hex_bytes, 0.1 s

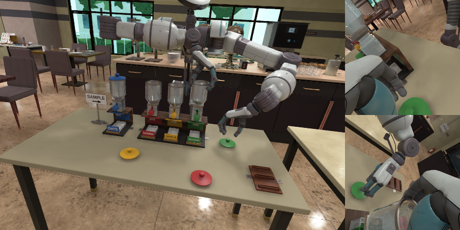R 164 247 959, -20 94 -27, 79 -1 -62, 79, tips 22 8 153, 30 107 154, 6 108 154. L 344 479 894, -5 100 2, 91 5 -41, 40, tips 21 -28 153, 30 -88 154, 6 -88 154. Base. Camera 1316, 2 41 91, 100 -6 0

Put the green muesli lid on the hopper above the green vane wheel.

80482D82886D8167D975F8008008008008008008008008007FE80484D800800800AA3800800800800800800800800800800800800
